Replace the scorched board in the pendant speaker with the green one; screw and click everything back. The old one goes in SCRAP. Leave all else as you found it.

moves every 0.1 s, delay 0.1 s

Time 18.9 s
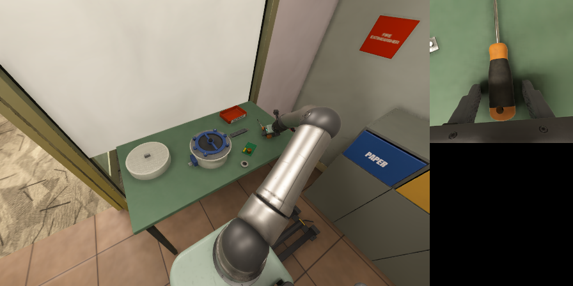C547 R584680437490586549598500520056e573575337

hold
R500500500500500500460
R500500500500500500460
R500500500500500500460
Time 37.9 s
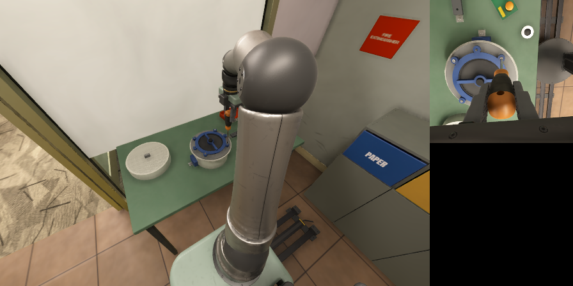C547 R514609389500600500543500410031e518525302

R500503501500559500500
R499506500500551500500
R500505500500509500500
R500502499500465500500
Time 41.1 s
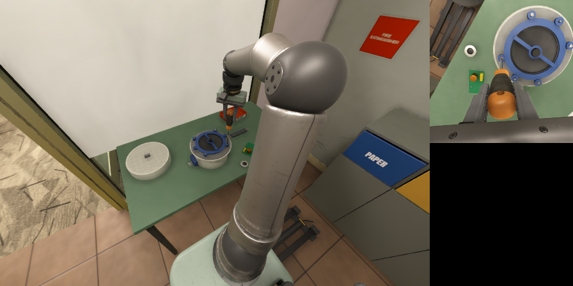C547 R515610390500600500411500545031e528527304

R501500499500559500500
R500503500500559500500
R500502499500559500500
R500501499500559500500
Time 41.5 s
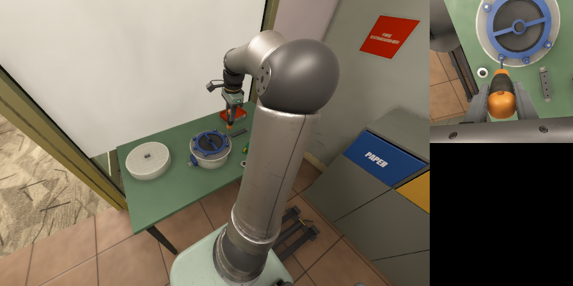C547 R515609389500600500489500599031e524526303

R499501499500559500500e498500498
R499501499500558500500
R500500499500558500500
R499499499500559500500
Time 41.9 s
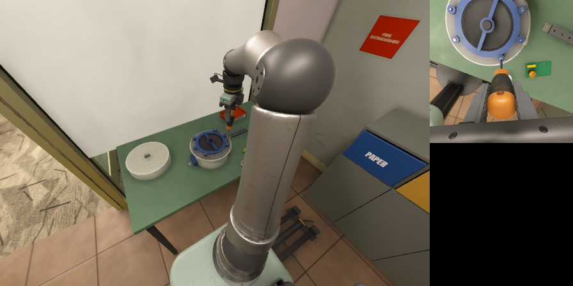C547 R515609389500600500571500571031e522525302

R499500499500559500500
R499500500500559500500
R499500501500559500500
R499499501500559500500
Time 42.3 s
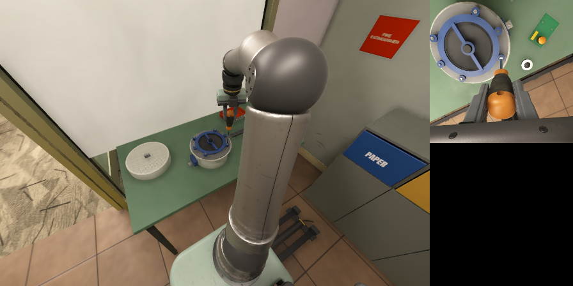C547 R514609389500600500600500500031e520525302

R499500500500559501500
R499500500501559500500
R500500501500559500500
R499499501500559500500
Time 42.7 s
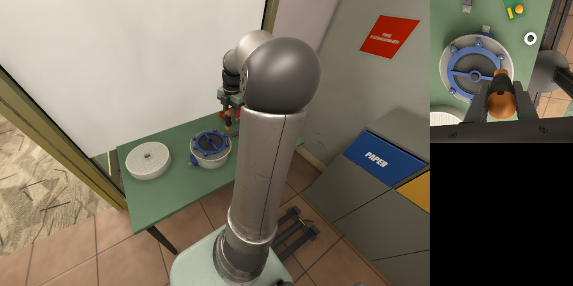C547 R514609389500600500562500422031e518525302

R500500501500559500500
R500503501500558500500e500500501
R500506501500550500500
R501505500500510500500
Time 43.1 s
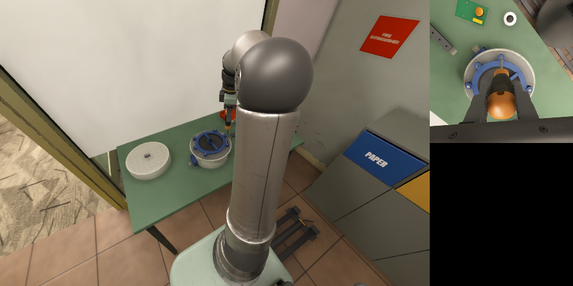C547 R514610390500600500469500405031e517525303

R500502499500465500500
R500502499500444500500
R500502499500440500500
R500502499500440500500
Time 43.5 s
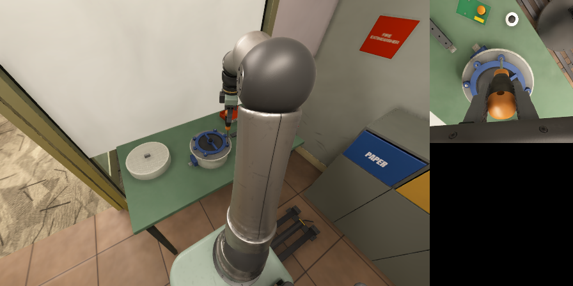C547 R514610389500600500505500400031e518525303

R500502499500440500500
R500502500500440500500
R501502500500439500500
R501502500500439500500
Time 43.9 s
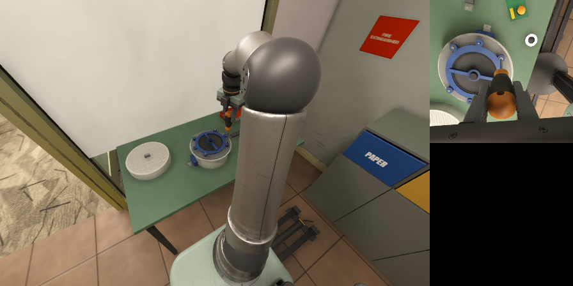C547 R514610389500600500581500441031e519525302

R501503500500440500500
R501503500500440500500e508501500
R501502501500439500500
R501502501500440500500
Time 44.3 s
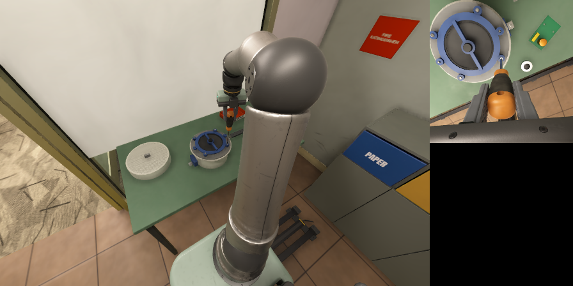C547 R515610389500600500593500537031e522525302

R500502501501440499500
R500502501501440500500
R501503501500439500500
R500503502500439500500
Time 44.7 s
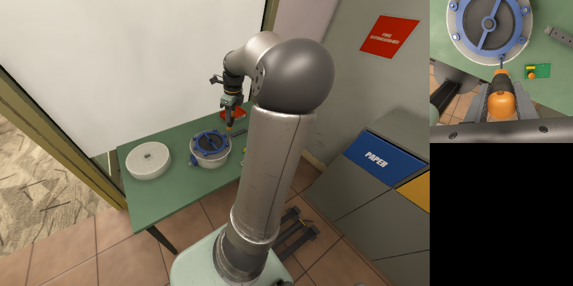C547 R515610389500600500529500596031e524526303

R500502501500440500500
R499503501500440500500e510502503
R499503501500439500500
R500503501500439500500
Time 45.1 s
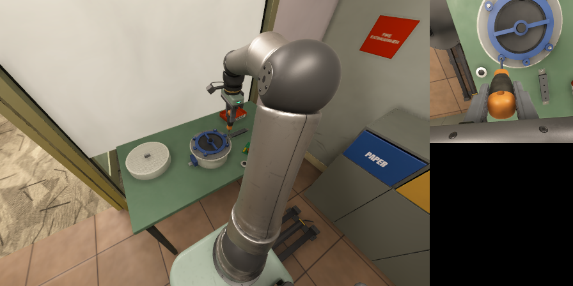C547 R515610390500600500443500582031e527526304

R499503501500444500500
R500503501500465500500
R500503500500486500500
hold
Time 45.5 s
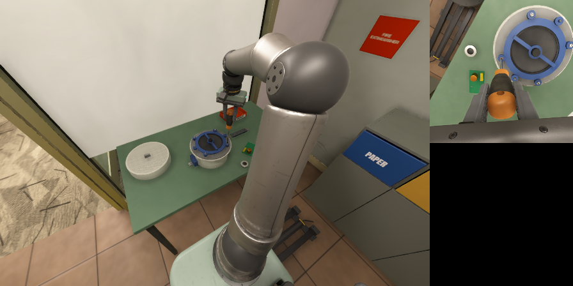C547 R515610390500600500406500534031e529527304

hold
R501496500500524501500
R501491500500549501500
R500493499500558500500
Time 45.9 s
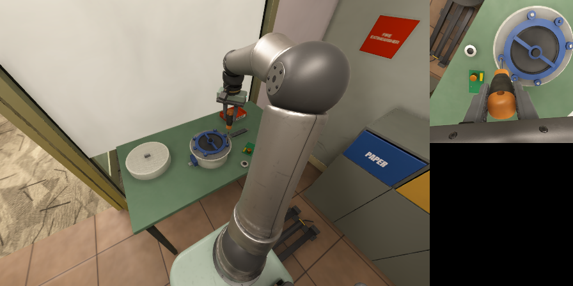C547 R515609390499600500416499554031e527526303

R500500499500559500500
R501503499500559500500
R500502499500559500500
R499501499500559500500
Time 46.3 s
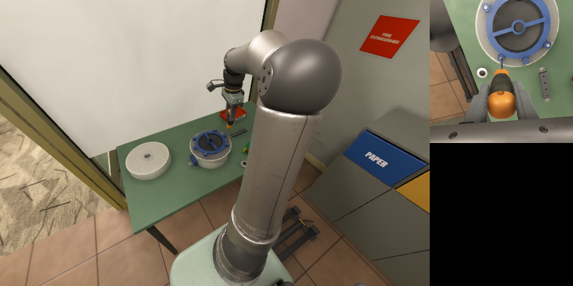C547 R515609389500600501490499599031e524526302

R500501499499559500500
R500501499499559500500
R499500500500558500500
R499500499500558500500e499499499
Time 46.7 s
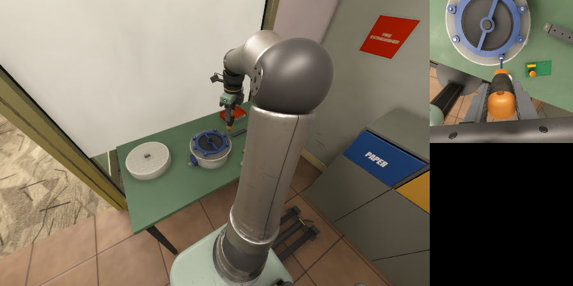C547 R515609389500600500563500578031e522525302

R499500499500559500500
R500500500500560500500
R498499500500559500500
R499499501500559500500
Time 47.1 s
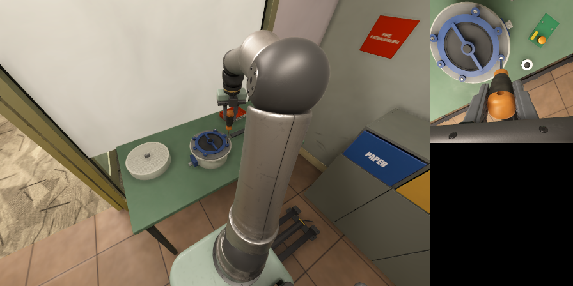C547 R514609389500600500599500488031e520525302

R499500501501559500500
R499500501501559500500
R499499500500559501500
R500500501500558501500
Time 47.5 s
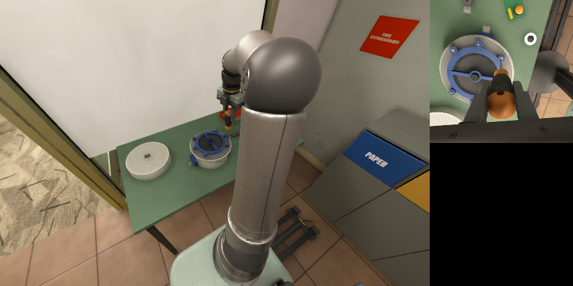C547 R514609389500600500553500415031e518525302

R500501501500559500500
R500503501500559500500
R500505501500551500500
R500504500500509500500
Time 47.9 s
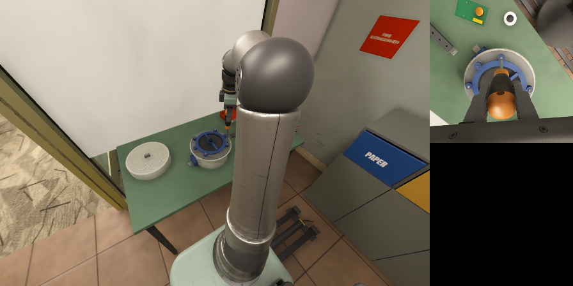C547 R514610390500600500477500403031e517525303

R500502499500465500500e506500500
R500502499500444500500
R500502499500440500500
R500502499500440499500
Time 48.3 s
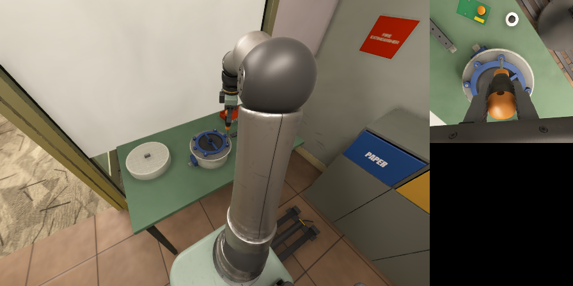C547 R514610389500600500505500400031e518525303

R500502499500440500500
R501502500500440500500
R501502500500439500500
R501502500500439500500
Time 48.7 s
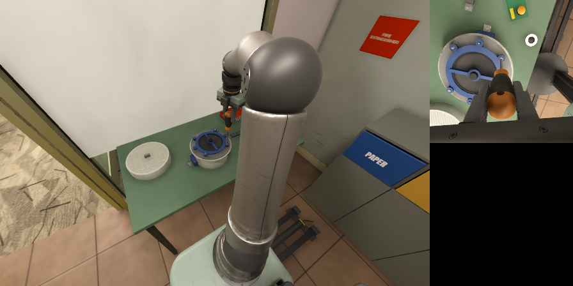C547 R514610389500600500587500450031e520525302

R501502500500440500500
R501502500500440499500
R501502501500440500500e508501501
R501502501500439500500
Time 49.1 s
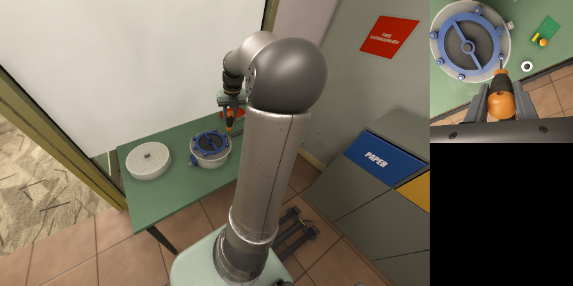C547 R514610389500600500596500526031e521525302

R501502501500439500500
R500502501501440500500
R500503501500440500500
R500503502500439500500
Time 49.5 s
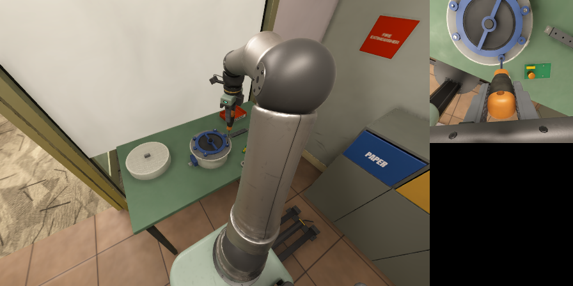C547 R515610389500600500529500596031e524526303

R500502502500439500500
R500503501500440500500e511502502
R500503501500440500500
R500503501500440501500
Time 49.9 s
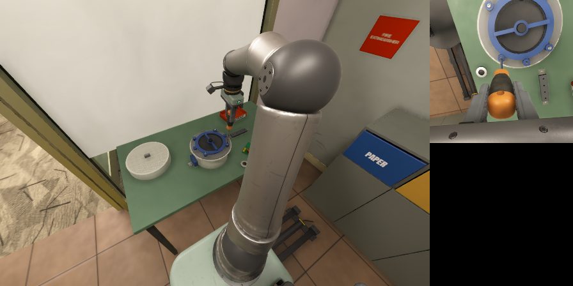C547 R515610390500600500443500582031e528526304

R499503501500443500500
R499503500500464500500
R500503500500487500500
hold
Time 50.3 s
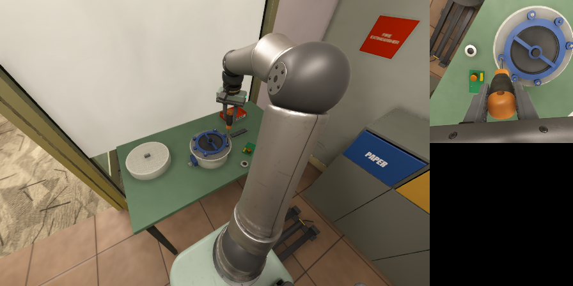C547 R515610390500600500406500533031e530527304

hold
R500496500500524500500
R501491499500549501500
R500493499500558500500
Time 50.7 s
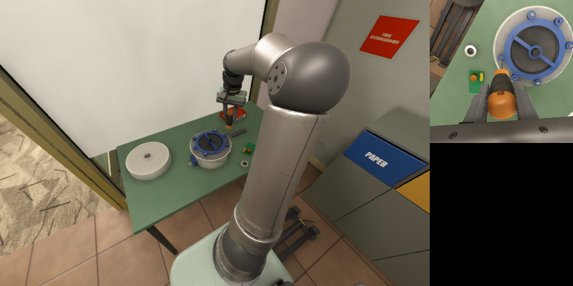C547 R515609390500600500411500545031e529527304

R501500499500558500500
R500503500500558500500
R500502499500559500500
R500501499500559500500
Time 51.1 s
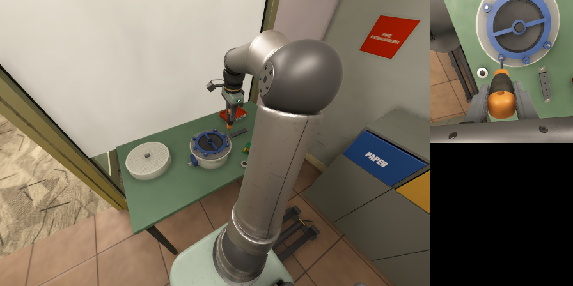C547 R515608389500600500489500599031e525526303

R500501499500559500500
R499500499500559500500
R499500499500559500500
R499500499500559500500e499500500
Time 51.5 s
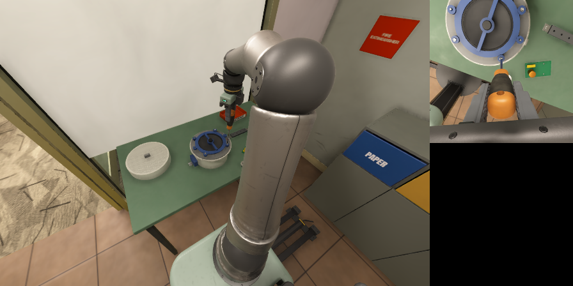C547 R515609389500600500571500570031e522525302

R499500500500559500500
R500500500500559501500
R499499500500558501500
R499499500500559500500
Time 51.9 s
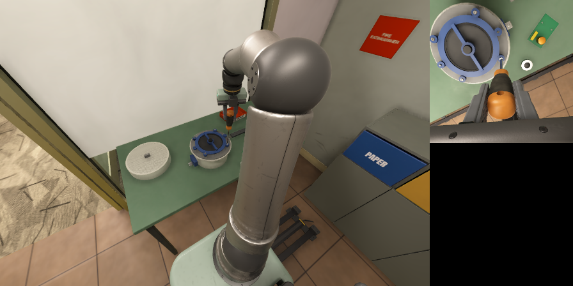C547 R514609389500600500600500500031e521525302

R499500501500559500500
R499500501500559500500
R500500501500559500500
R500500501500559500500
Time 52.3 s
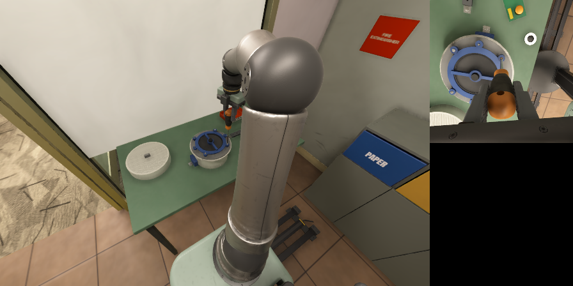C547 R514609389500600500553500415031e519525302

R500500501500559500500
R500503501500559500500
R500506500500551500500
R500504500500509500500
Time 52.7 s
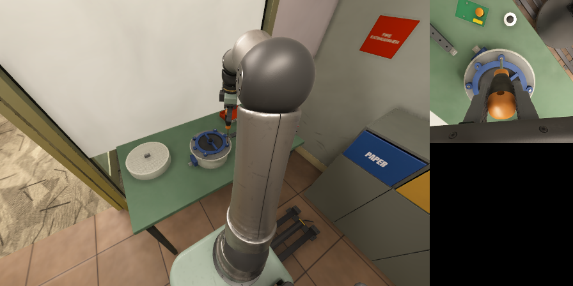C547 R514610390500600499468500405031e517525303

R500502499500465500500
R500502499500445500500e507500499
R500502499500440500500
R501502499500439500500
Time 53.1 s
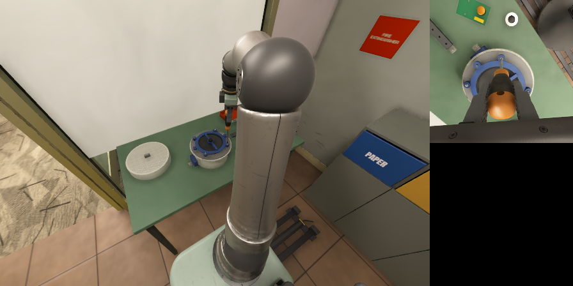C547 R514610389500600500516500401031e519525303

R500502499500439500500
R501502499500440500500
R501502500500440500500
R501502500500440499500
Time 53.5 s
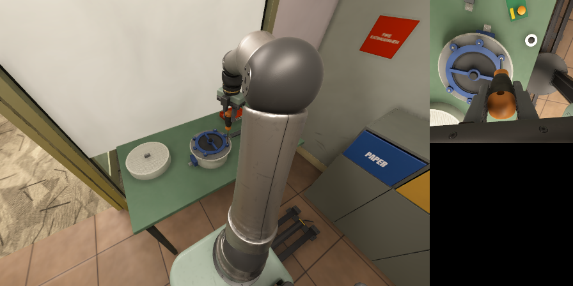C547 R514610389500600500587500451031e520525302

R501502500500439499500
R501502501500439500500
R501502501500439500500e509501502
R501502501500440500500
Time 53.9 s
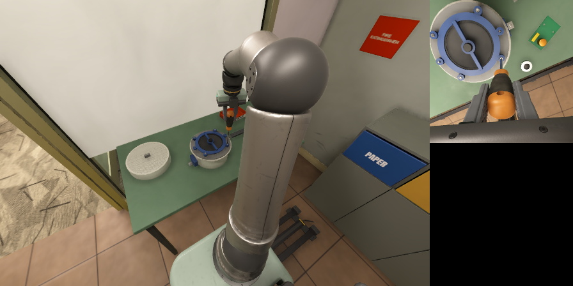C547 R515610389500600500593500538031e522525302

R501502501500440500500
R500502501500439500500
R500502501500439500500
R500502501500440500500
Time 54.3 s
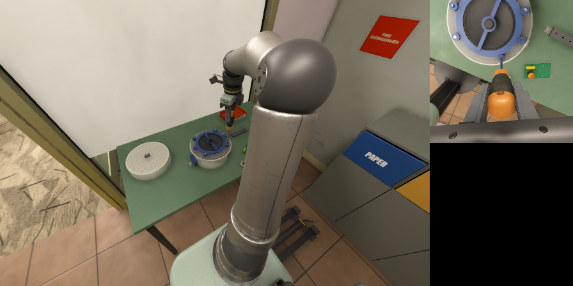C547 R515610389500600500528500596031e525526303

R500502501500440500500
R500502501500440500500
R500502501500440500500e511502502
R500503501500439500500
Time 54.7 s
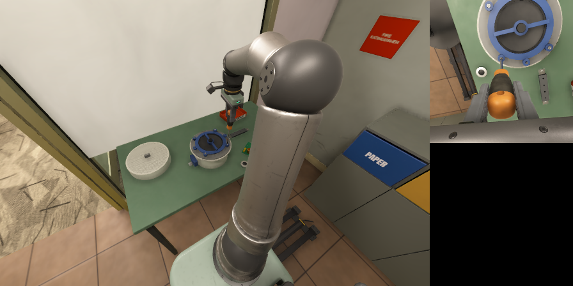C547 R515610390500600500453500588031e527526303

R500503501500443501500
R499503501500464500500
hold
R500503500
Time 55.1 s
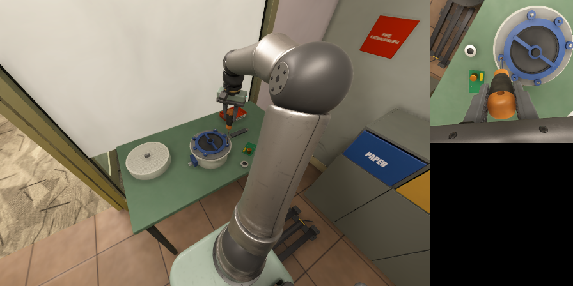C547 R515610390500600500405501532031e530527304

hold
R500502500500503501500
R501496500500524500500
R501491500500546500500
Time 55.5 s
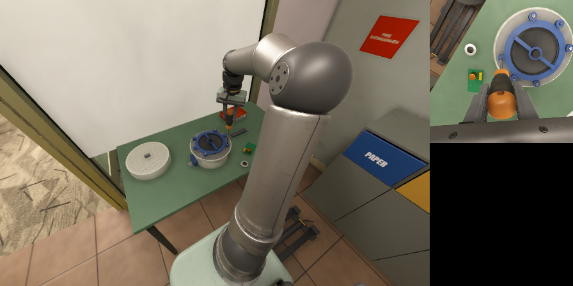C547 R515610390500600500406500534031e530527304

R500493499500556500500
R500500499500558500500
R501503499500559500500
R500502499500559500500
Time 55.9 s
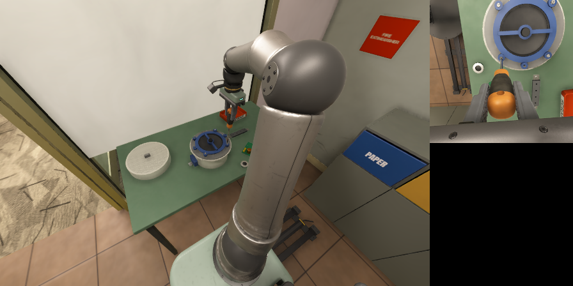C547 R515608389500600500457500590031e527526303

R500501499500559500500
R500501499500559500500
R500500499500559500500
R499500499500559500500
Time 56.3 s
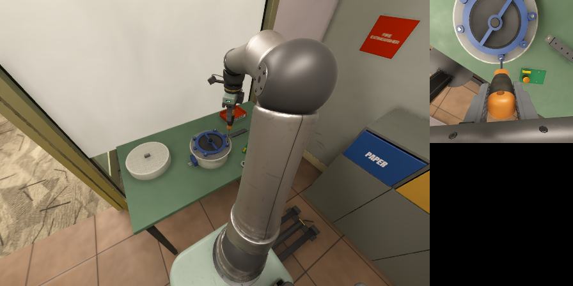C547 R515609389500600500544500590031e524526302

R499500499500559500500
R499500500500559500500e499500500
R499500500500559500500
R499500500500559500500
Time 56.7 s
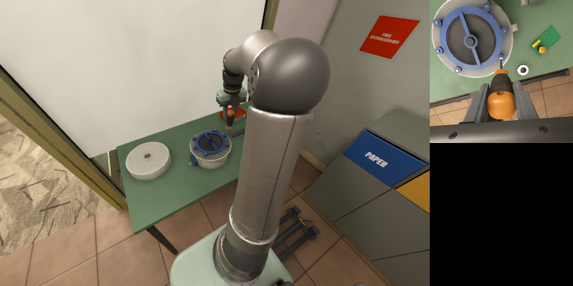C547 R514609389500600500598500522031e522525302

R498499500500559500500
R499499501500559500500
R500500501500559501500
R499500501500559501500
